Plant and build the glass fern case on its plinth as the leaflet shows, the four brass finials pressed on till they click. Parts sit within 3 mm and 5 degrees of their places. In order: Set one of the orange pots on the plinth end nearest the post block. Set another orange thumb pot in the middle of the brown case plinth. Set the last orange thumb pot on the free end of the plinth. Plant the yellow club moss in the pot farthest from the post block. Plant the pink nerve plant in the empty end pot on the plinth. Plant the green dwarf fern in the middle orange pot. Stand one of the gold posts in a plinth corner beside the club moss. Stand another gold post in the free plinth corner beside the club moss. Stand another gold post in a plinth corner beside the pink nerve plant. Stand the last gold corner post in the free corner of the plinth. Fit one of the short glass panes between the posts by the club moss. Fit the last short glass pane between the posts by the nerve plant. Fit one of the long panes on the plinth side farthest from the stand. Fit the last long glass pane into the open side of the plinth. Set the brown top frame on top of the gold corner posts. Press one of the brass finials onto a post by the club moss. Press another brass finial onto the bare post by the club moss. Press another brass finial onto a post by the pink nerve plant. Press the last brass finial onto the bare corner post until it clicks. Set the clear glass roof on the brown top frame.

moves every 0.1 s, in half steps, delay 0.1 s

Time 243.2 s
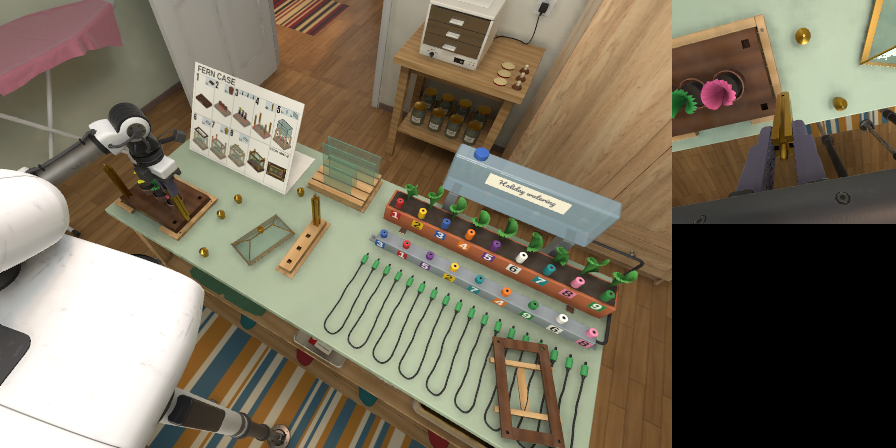C557 R390688397499600500585500447018e330651333

R450514506e490516473
R478506504
hold
hold
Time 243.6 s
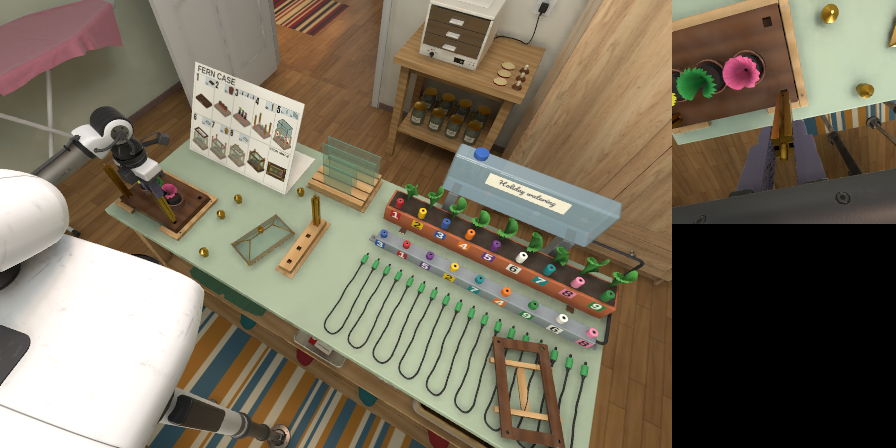C557 R384690398499600500585501447018e329653329

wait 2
R500502500
R500508500
R502518500
R502524500
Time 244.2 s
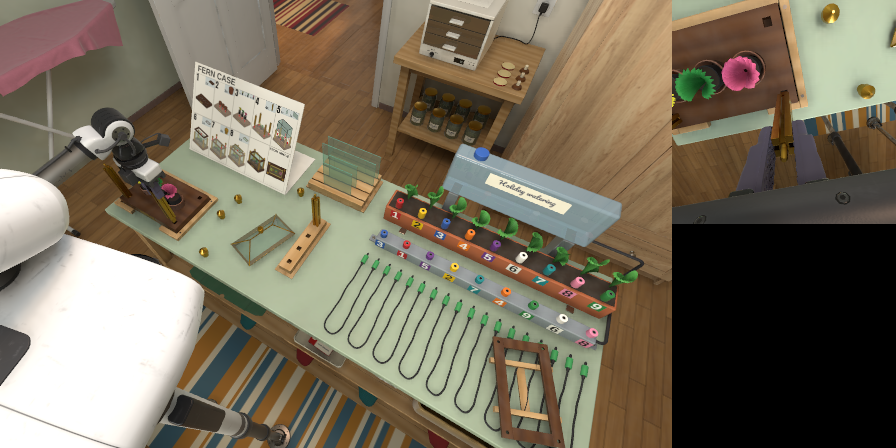C557 R384692398499600500585501448018e329654329

R500528500
R500526500
R500516500
R500506500
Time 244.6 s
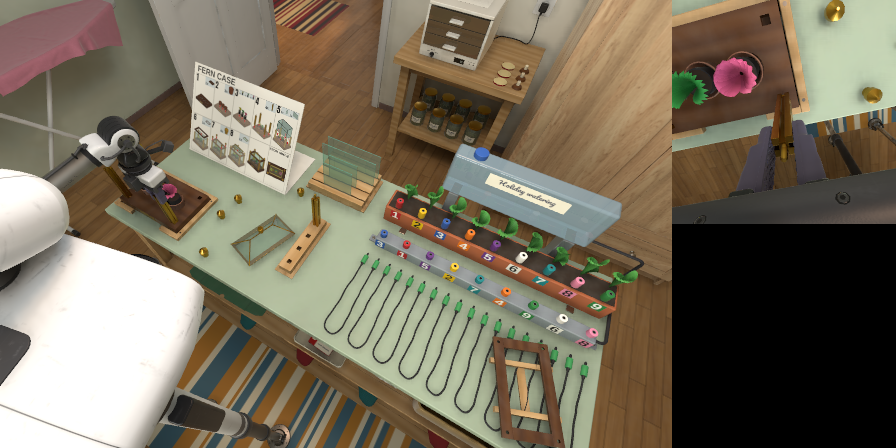C557 R384697398499600500585501447018e328657329

hold
hold
R500502500500500500516
hold
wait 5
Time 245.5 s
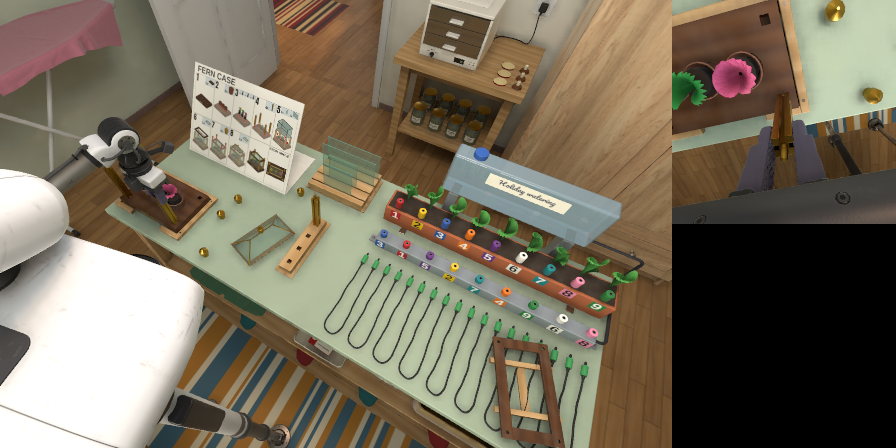C557 R384698398499600500585501447021e328657329

hold
hold
hold
R502482500e502484502
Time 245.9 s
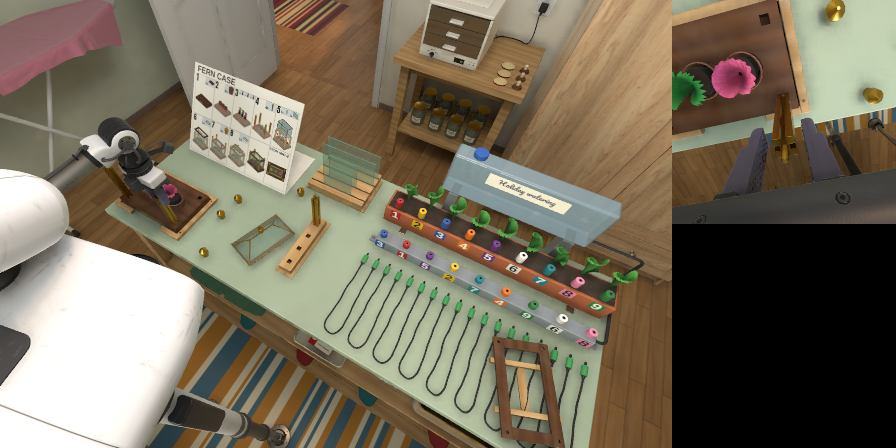C557 R384698398499600500585501447034e328657329

R504454499e505468503
R510426498e508458509
R518408499e513448516
R538416500e519446529
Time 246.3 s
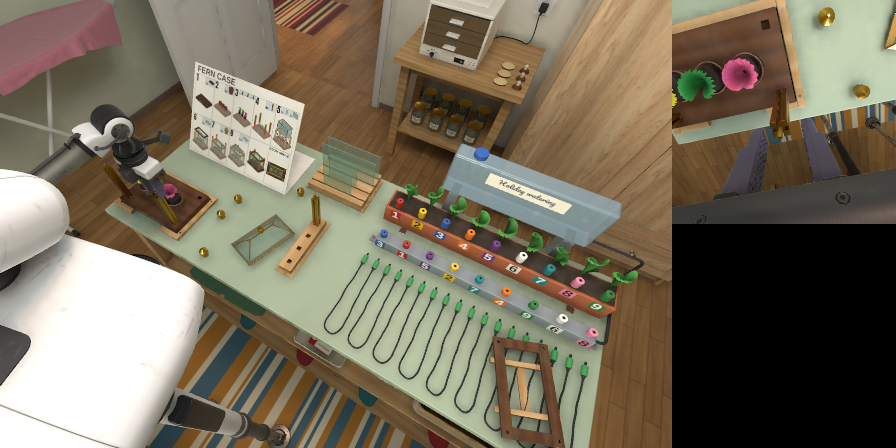C557 R386684398499600500585501447034e330649331

R569442499e525454545
R591472499e532464558
R601494498e534470561
R603506497e539474565
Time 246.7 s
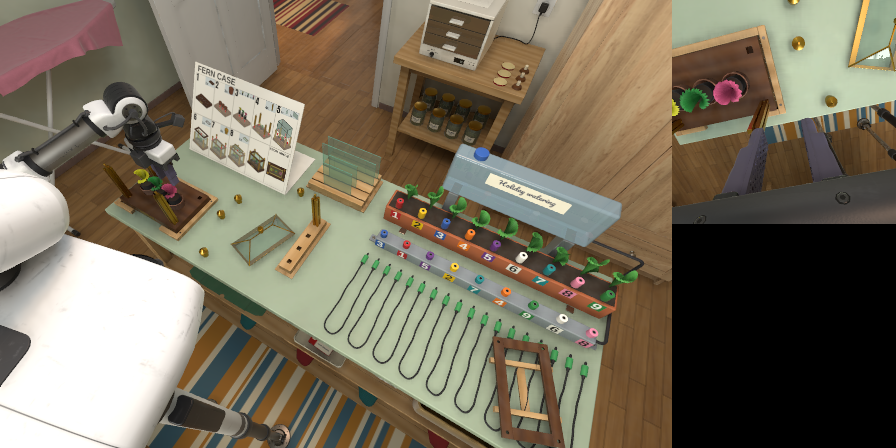C557 R403676398499600500585501448034e336640342

R603510497e543478566
R605510497e549476567
R605510497e554478568
R605510497e560480567
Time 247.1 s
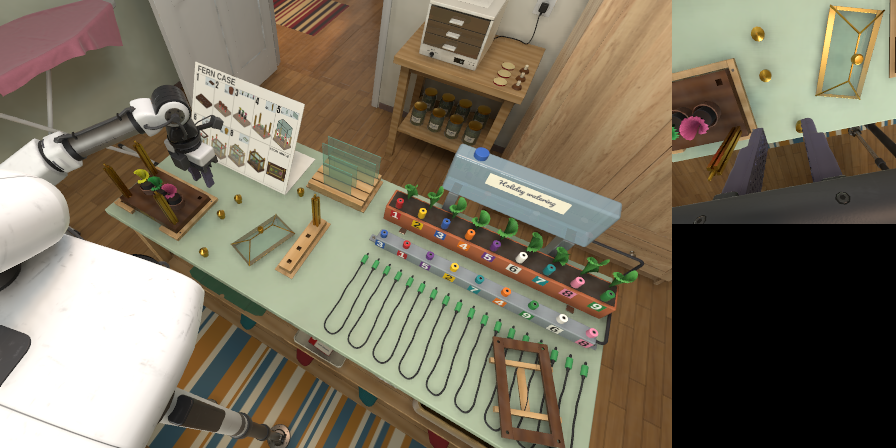C557 R425678397499600500585501448034e347635357

R603512497e567480566
R603510499e571482563
R603510497e577482561
R605510497
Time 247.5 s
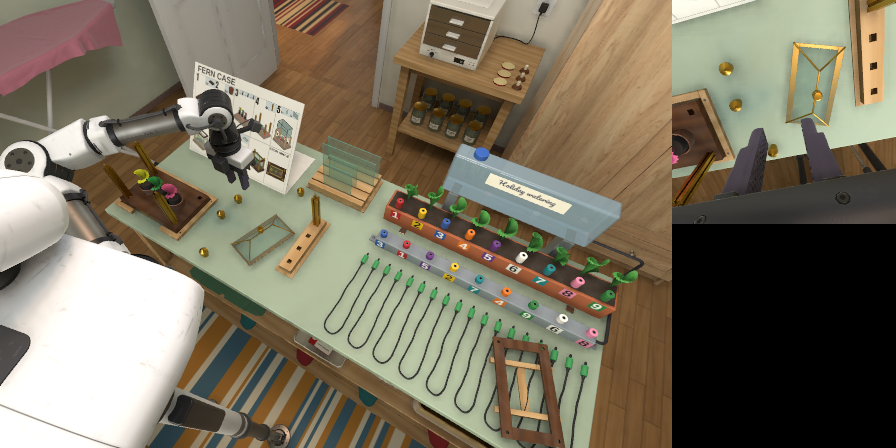C557 R447680397499600500585501448034e362631371

R603510497e586518567
R603510498
R603510497500502498500
R603510497e594500540
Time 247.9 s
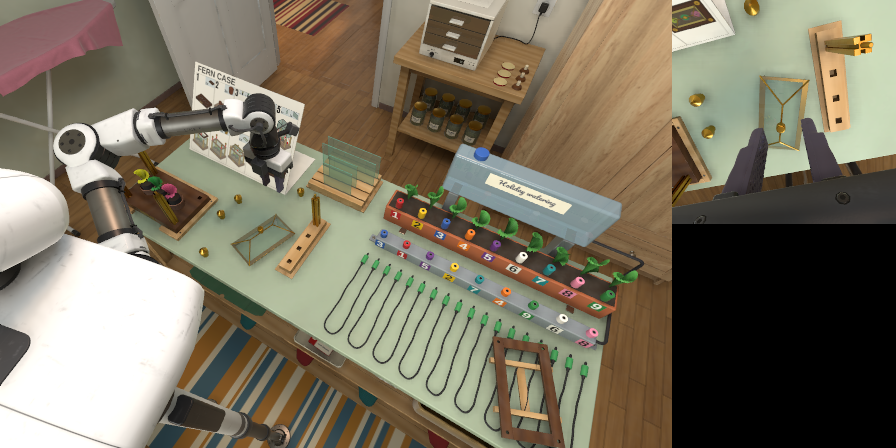C557 R470682396499600500585501447034e381633383

R603510498e594494531
R593508497e587494522
R575508498e569500515
R546506499
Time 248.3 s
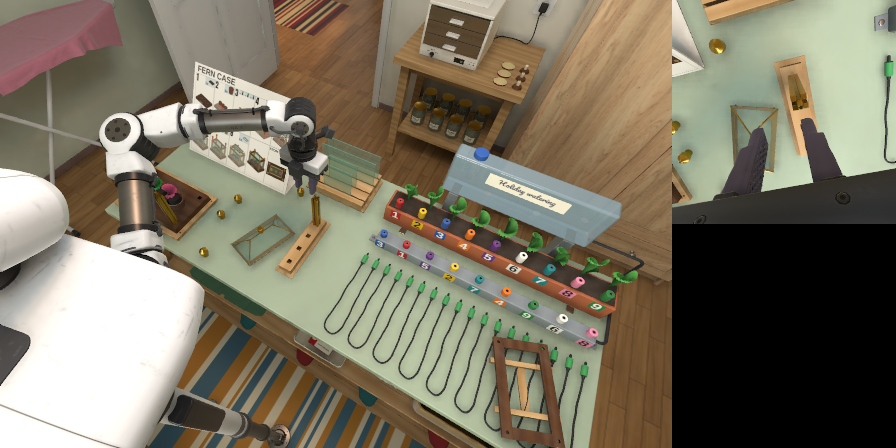C557 R489684396499600500585501447034e399632389

R520502501
hold
hold
hold
R500512500
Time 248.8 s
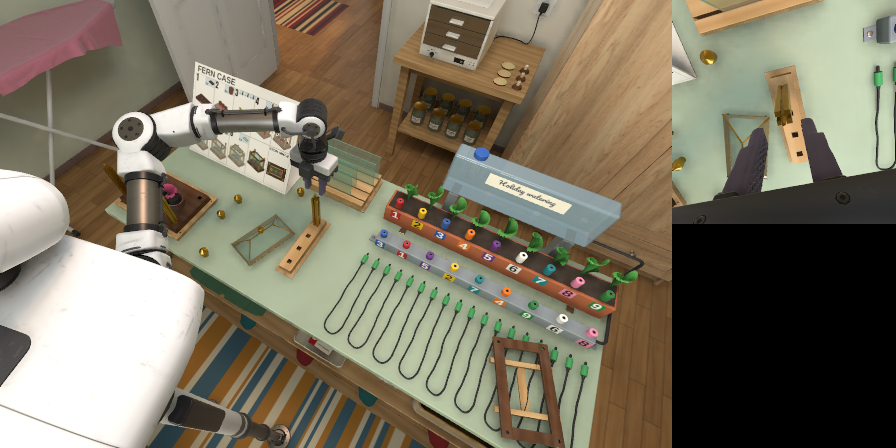C557 R492685396499600500585501447034e402633389

R500526500
R500536500
R500538500
R498538500e499512504
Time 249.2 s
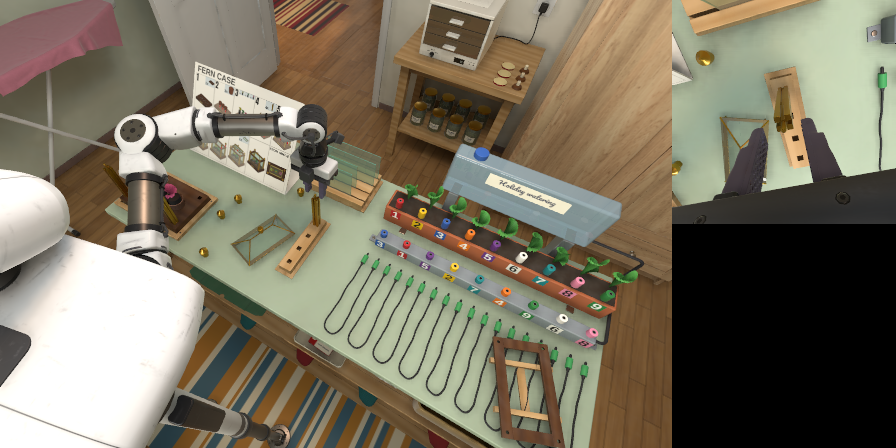C557 R492690396499600500585501447034e402636391

R498536500e499512504
R500532500e501512504
R500528500e503512504
R500516500e500506502
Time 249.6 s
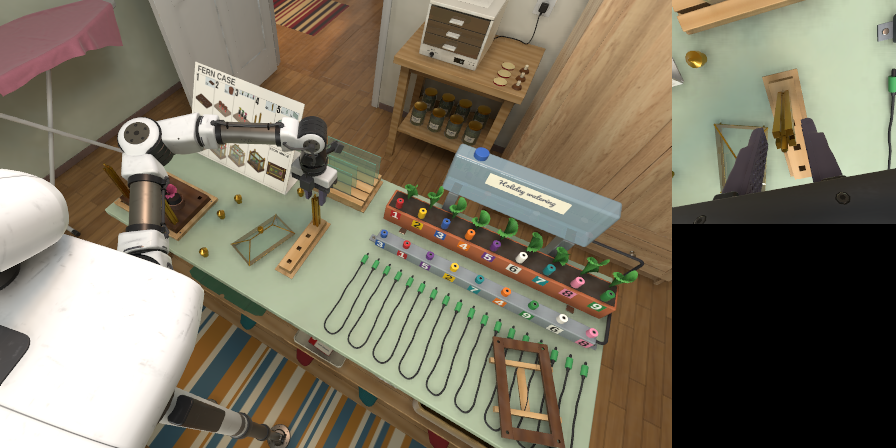C557 R491698396499600500585501447034e401639391

hold
R500500500
hold
R500500500500500500466
hold
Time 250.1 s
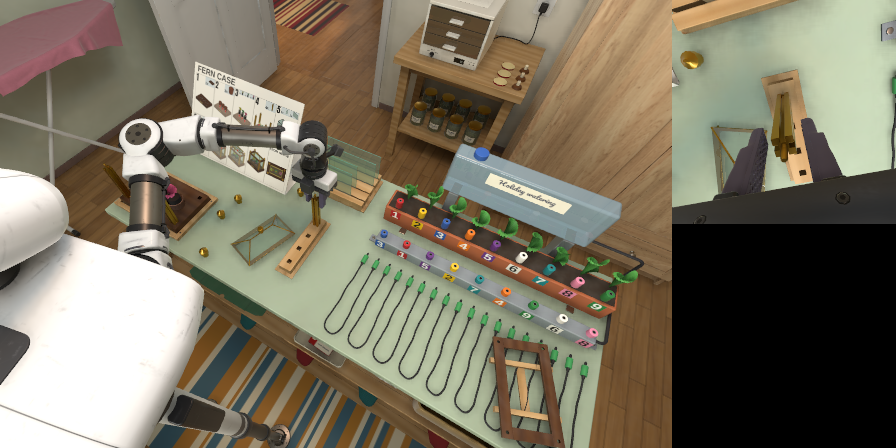C557 R491699396499600500585501447034e401639392

hold
hold
hold
hold
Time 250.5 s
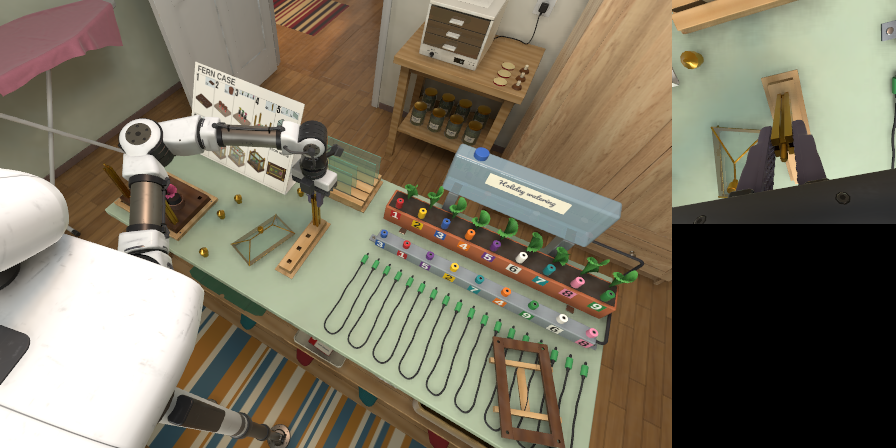C557 R491699396499600500585501447018e401639392

R500494500
R500466500
R494434501e496468488
R473414506e477460481
R448416515e454466479
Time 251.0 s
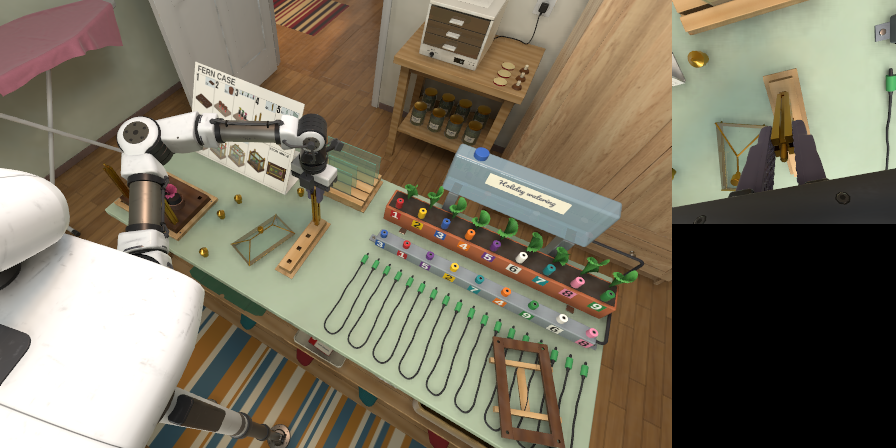C557 R490690396499600500585501447018e399634389

R421440523e429482477
R401466528e414494471
R393484529e408506468
R391494530e409512466
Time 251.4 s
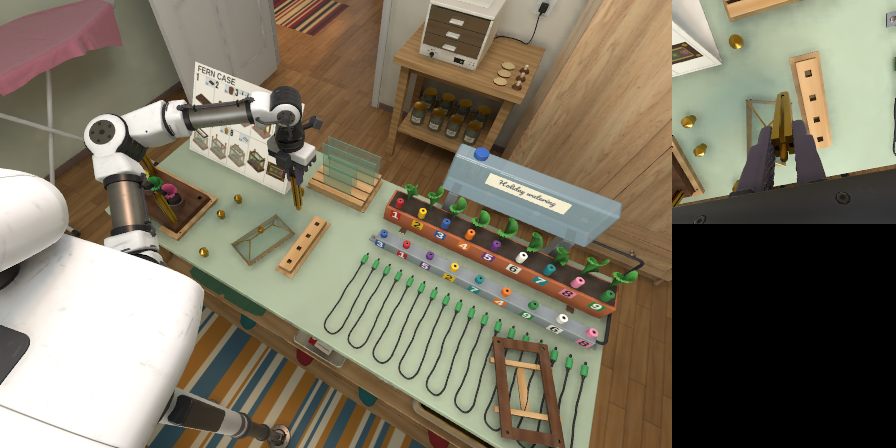C557 R473679401500600500585500447018e382632383

R391502530e413516463
R391510530e416520459
R391514530e422524458
R391518530500498500500e426526455
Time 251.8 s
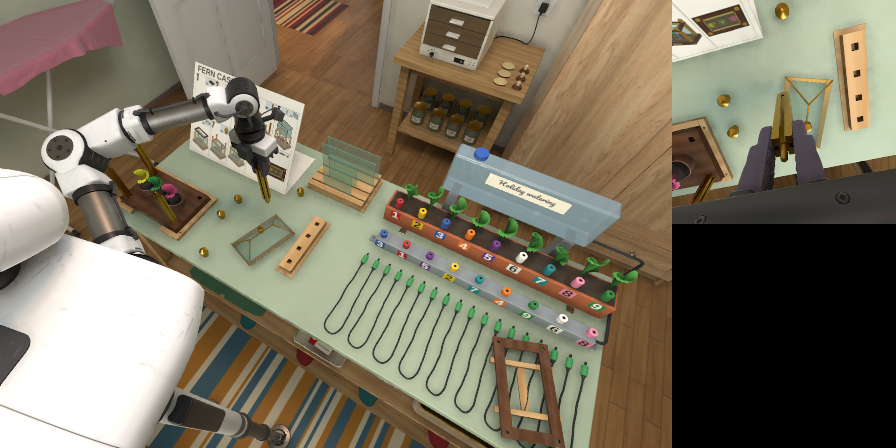C557 R447680408500600500585500447018e364637375

R393520529e432526454
R393520529e440524453
R393520529e444526452
R393520529e450526453
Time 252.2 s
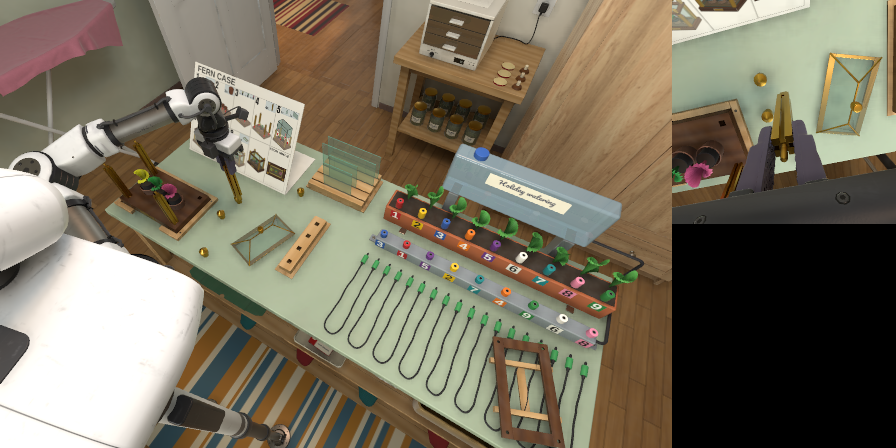C557 R424685414500600500585500447018e350642364

R393520529e456526456
R397520529e463522459
R413520524e473518468
R434518517e480514475
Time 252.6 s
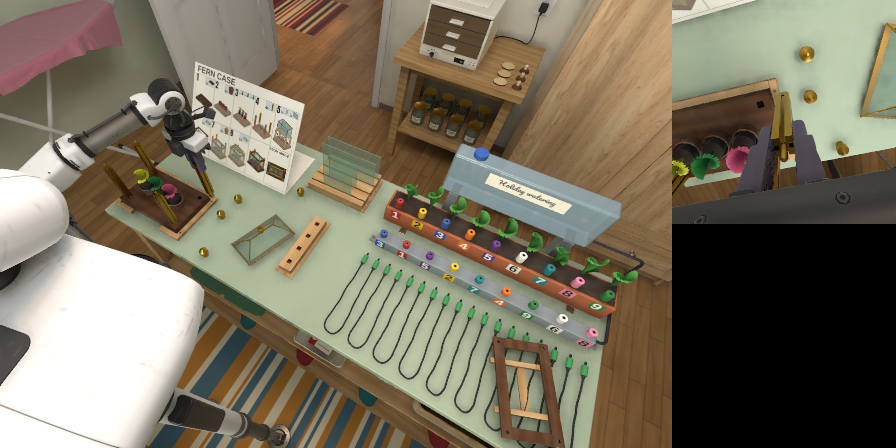C557 R405688420500600500585500447018e342648356

R463510510
hold
hold
hold
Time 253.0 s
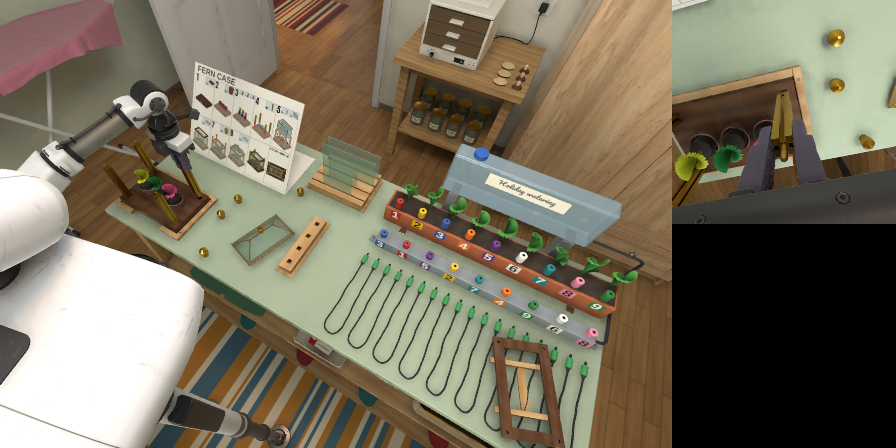C557 R398690422500600500585500447018e340649354

hold
hold
R502498498
hold
hold
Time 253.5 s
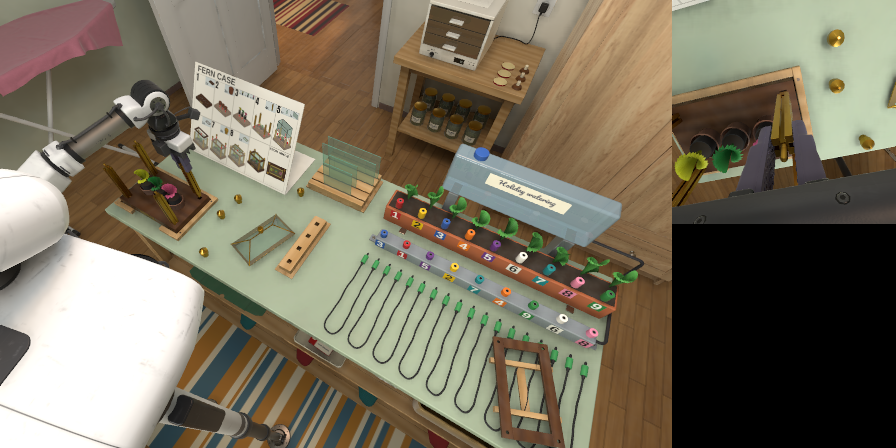C557 R398690421500600500585500447018e340649354

hold
R500504500
R498508500
R498516500
R500524500
